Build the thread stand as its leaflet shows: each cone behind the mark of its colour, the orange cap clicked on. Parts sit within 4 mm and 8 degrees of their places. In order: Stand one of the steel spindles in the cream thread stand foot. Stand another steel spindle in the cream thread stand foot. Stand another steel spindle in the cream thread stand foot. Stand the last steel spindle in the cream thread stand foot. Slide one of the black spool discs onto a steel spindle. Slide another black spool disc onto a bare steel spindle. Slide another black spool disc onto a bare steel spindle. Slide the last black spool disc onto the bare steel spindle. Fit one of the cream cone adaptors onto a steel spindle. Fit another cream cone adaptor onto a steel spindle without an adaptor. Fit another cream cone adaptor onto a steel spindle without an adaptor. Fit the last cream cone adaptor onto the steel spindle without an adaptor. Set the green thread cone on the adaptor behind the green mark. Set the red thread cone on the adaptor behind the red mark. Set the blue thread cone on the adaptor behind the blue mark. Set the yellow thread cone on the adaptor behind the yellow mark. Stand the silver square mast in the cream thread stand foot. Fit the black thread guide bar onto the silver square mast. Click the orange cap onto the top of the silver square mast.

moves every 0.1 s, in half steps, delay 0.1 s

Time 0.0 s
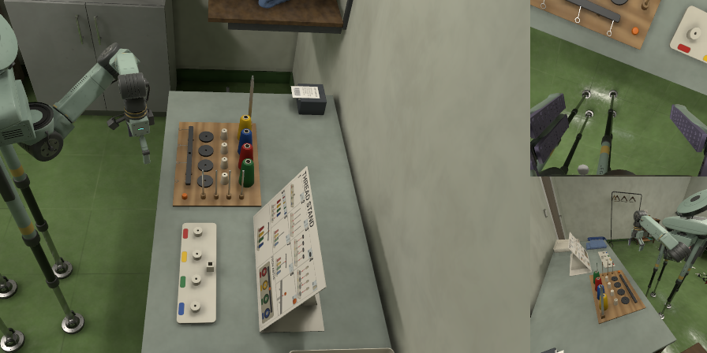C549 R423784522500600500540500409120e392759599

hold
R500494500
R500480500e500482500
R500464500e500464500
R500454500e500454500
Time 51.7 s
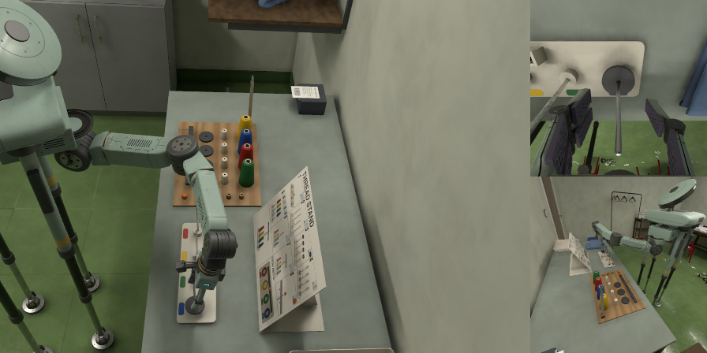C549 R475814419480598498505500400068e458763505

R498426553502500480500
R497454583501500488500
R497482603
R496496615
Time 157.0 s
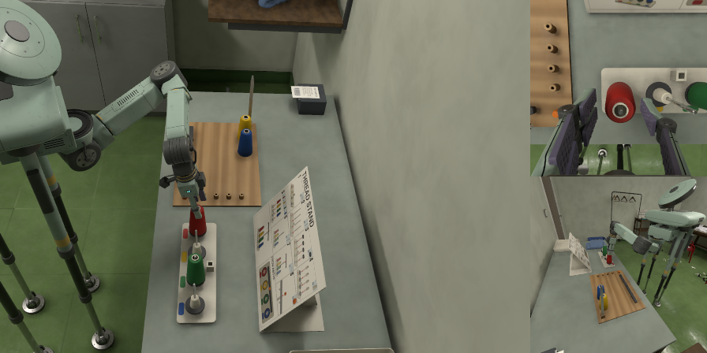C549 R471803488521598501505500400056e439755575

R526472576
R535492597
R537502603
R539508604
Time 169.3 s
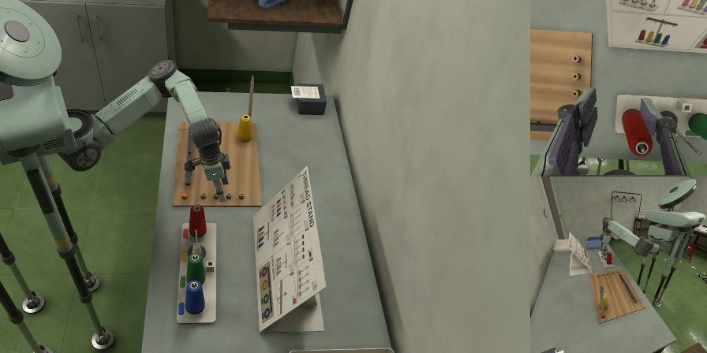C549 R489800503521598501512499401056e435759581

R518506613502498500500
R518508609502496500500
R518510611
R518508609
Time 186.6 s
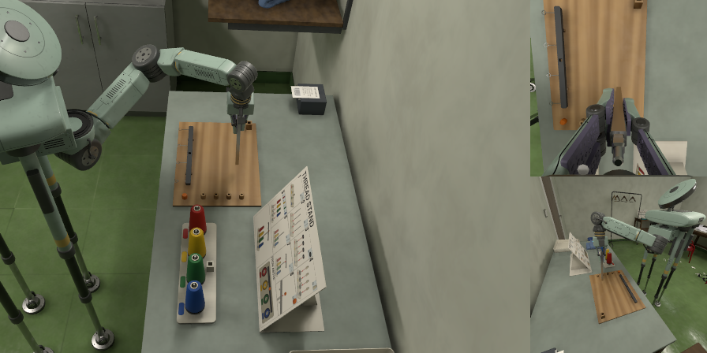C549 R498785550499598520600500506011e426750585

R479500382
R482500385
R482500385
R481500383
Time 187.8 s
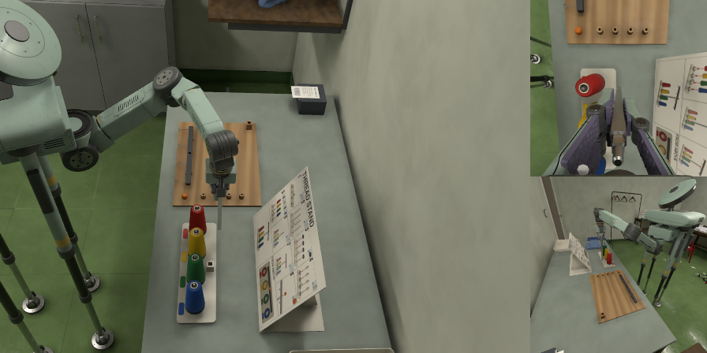C549 R486786474498598520600500506011e449743543

R483502399
R483502417
R486502441
R490502463
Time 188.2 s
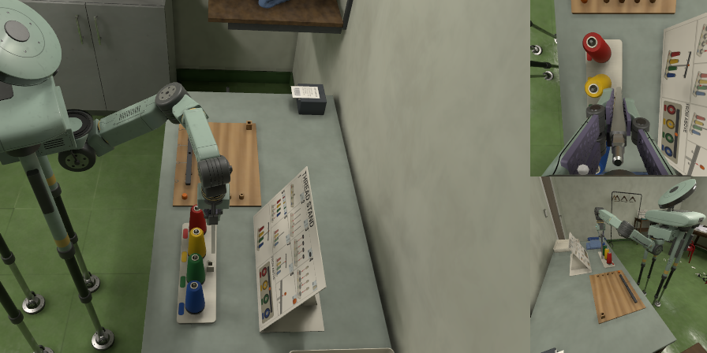C549 R483786458499598520600500506011e452744527

R496500482
hold
hold
hold
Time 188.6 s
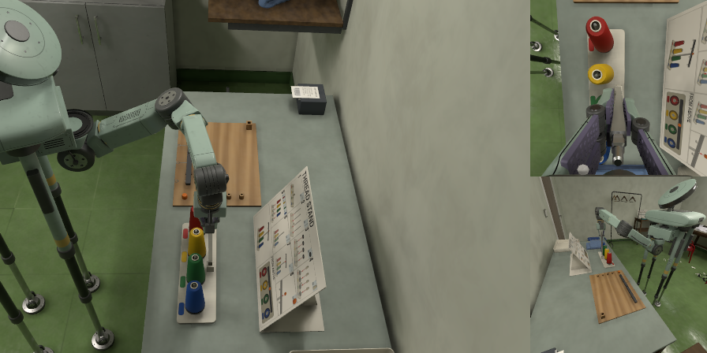C549 R482786454499598519600500506011e452744526

R498506496
R497514492
R497518492
R500514496
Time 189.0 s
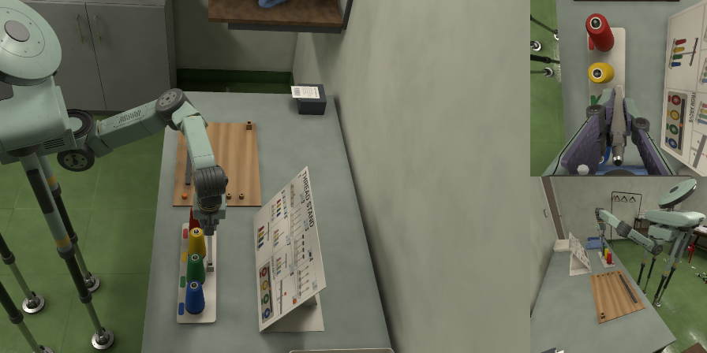C549 R482789453499598519600500506011e452745525

R500512500
R500512500
hold
hold
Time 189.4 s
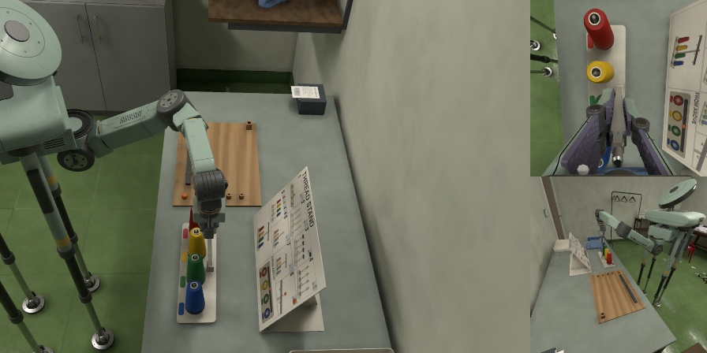C549 R482791453499598519600500505011e453746526

hold
R500510500
R500520500
R500526500
R500524500
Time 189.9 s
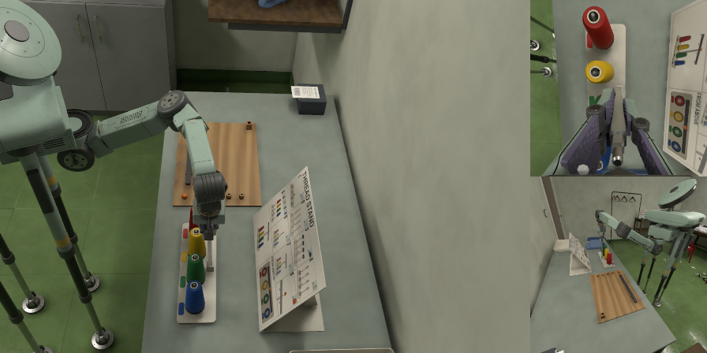C549 R482794453499598519600500505011e454747526

R500520500
R500512500
hold
R500502500
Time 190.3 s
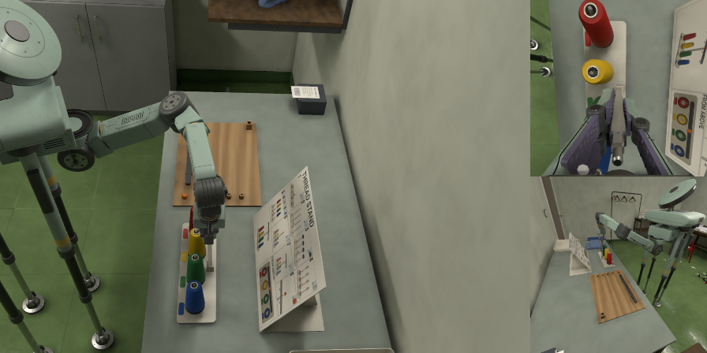C549 R482797453499598519600500506011e454748527

hold
hold
R500502500500500500516
hold
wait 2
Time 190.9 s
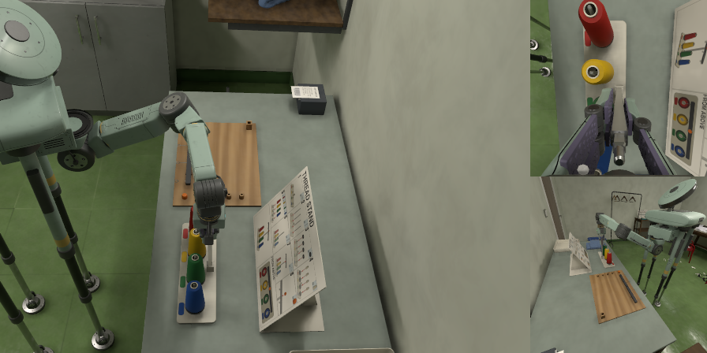C549 R482798453499598519600500506021e454748527

hold
hold
hold
hold
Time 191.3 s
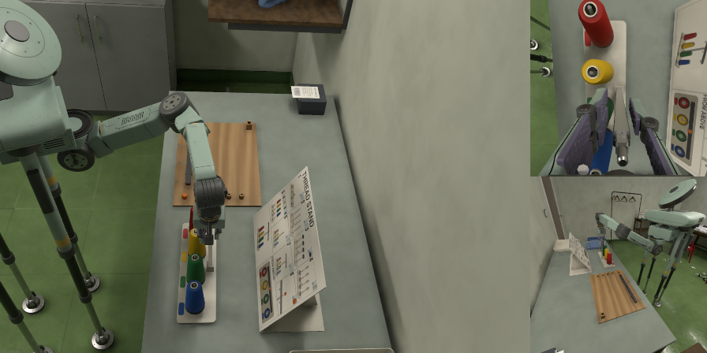C549 R482798453499598519600500506027e454748527

R500498520500500500508
R497496543500500500506
R494494573
R490492594
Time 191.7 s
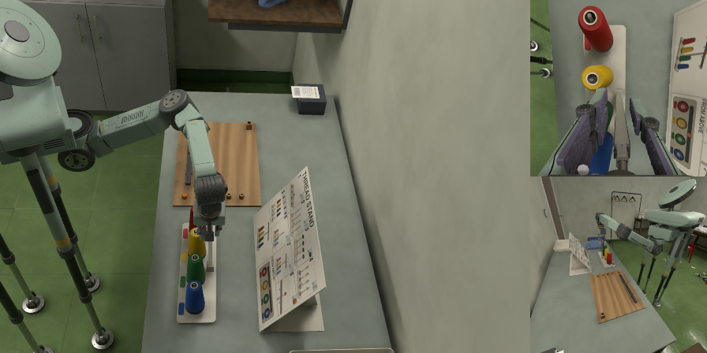C549 R481797459499598519600500505033e453747535

R485494606498500500500
R478498609496500500500
R474500611494500501500
R474502611
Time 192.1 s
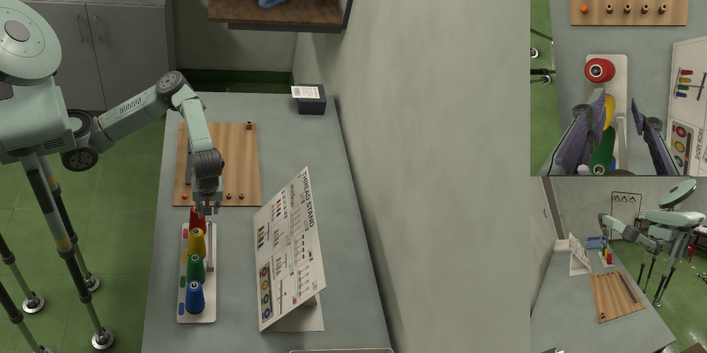C549 R477796484500599516600499505033e445747558

R474508609496500502500
R472514610496500502500
R472522610494498503500
R473528607
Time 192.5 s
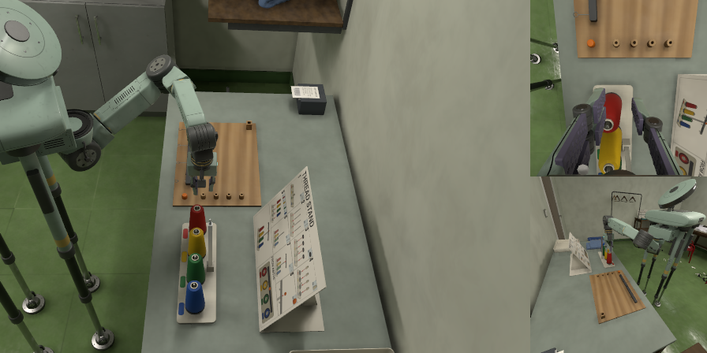C549 R472798503500599513600499505033e433751580

R475536603496500500500
R475542603496500500500
R475542603494500501500
R475542603e402524565
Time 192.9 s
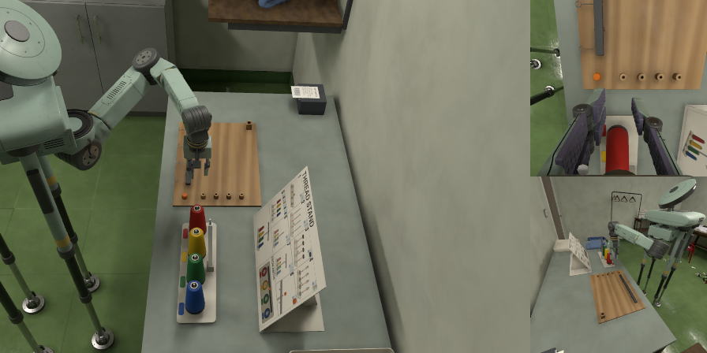C549 R466807528500600508600500506033e416761597

R475542601496500500500e399516553
R475542601496500500500
R475544601494500501500
R475544601496500500500
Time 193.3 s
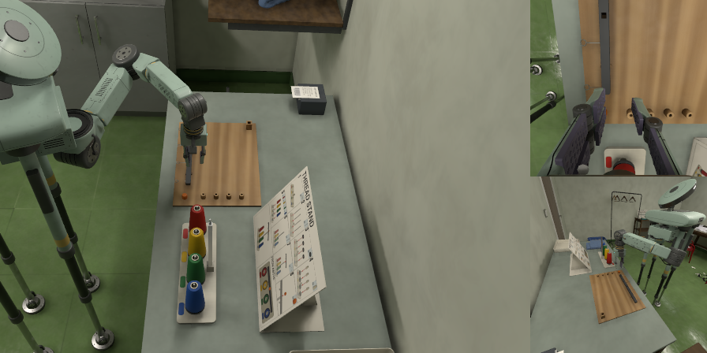C549 R462815547500600505600500505033e395768608

R475542599496500500500
R476540595496500500500
R479536587
R482530574498500500500
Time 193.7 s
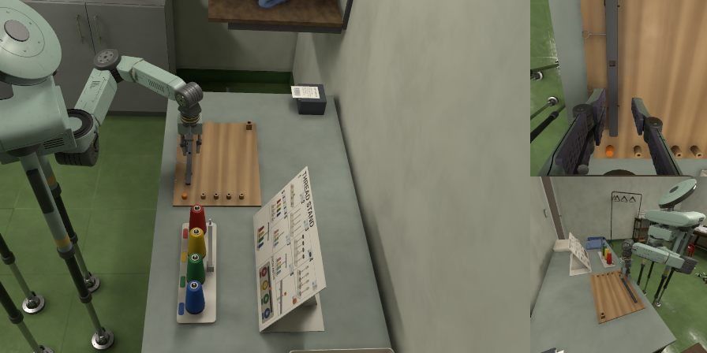C549 R456824569500600501600500505033e378777612

R488522554
R492514533
R496506515500500500500
R498502504
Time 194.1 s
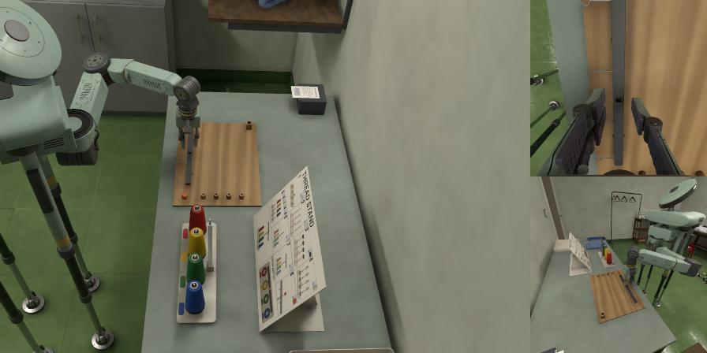C549 R454828577500600500600500505033e372781613

hold
hold
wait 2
R502498500
hold
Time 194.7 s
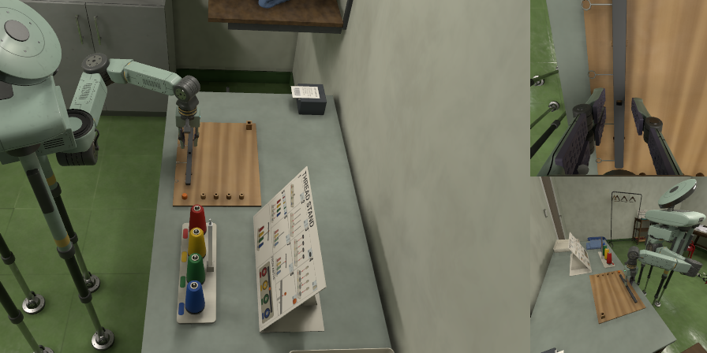C549 R454828577500600500600500505033e372781613

hold
hold
R500518500500500500495
R502536500
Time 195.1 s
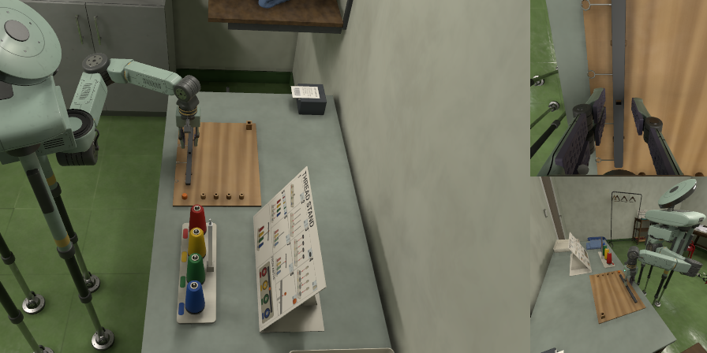C549 R454829577500600500600500505033e372781613

R502548500
R500546500
R498534500
R500522500
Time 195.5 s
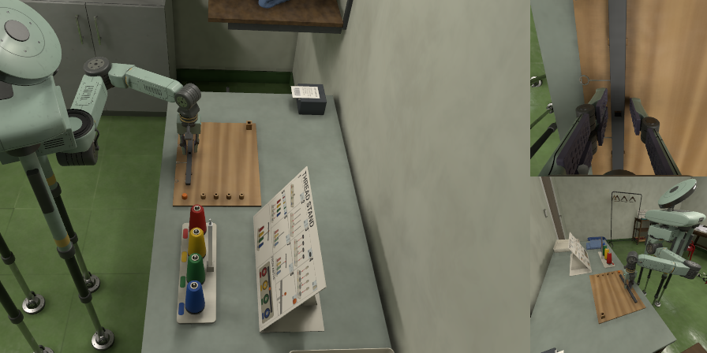C549 R454838577500600500600500505028e372785613

hold
R500502500
hold
R500500500500500500481
hold
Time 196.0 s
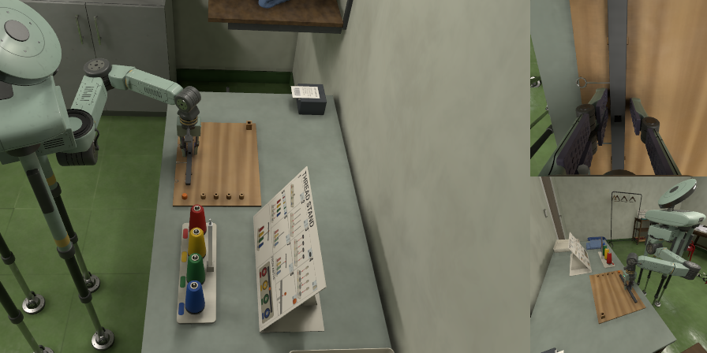C549 R454839577500600500600500505028e372786613

hold
hold
hold
hold
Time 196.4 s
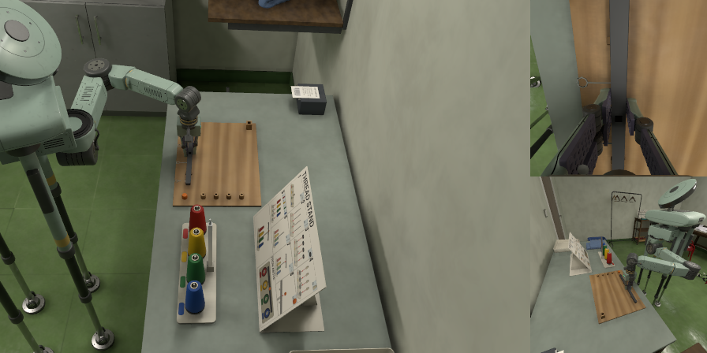C549 R454839577500600500600500505017e372786613

hold
hold
R500482500
R500460496
R500434486
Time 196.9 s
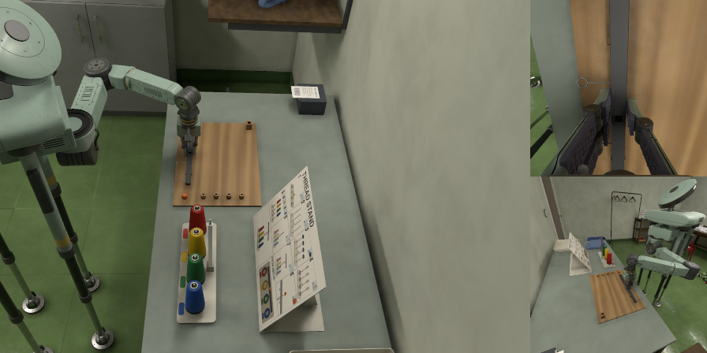C549 R454837577500600500600500505017e372784613

R501418472e515440494
R503414449e525414487
R505418431e533422486
R505426421e545440485
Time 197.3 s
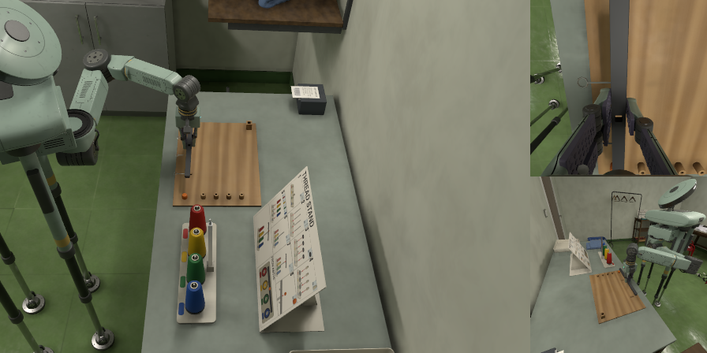C549 R455820569500600500600500505017e376769611

R505428417
R505430417
R507430417
R513432414e567458473
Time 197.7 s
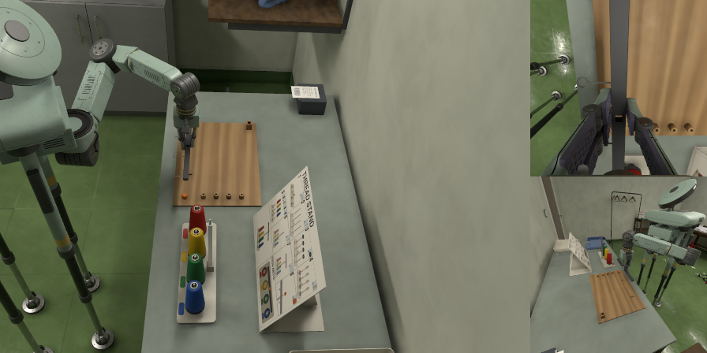C549 R456805552500600500600500505017e387758607

R517436414e571462468
R521438413
R525440413
R530442410e577460447
